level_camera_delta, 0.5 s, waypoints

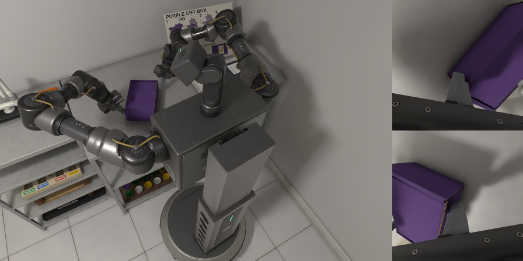R -166 1028 1014, -34 91 -21, 78 40 47, 0. L -343 1028 838, 34 91 22, 78 -41 48, 0. Base. Camera 1091, 2 82 57, 100 -3 0

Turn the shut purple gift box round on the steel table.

R463500524500500500501 L537500476499501500500
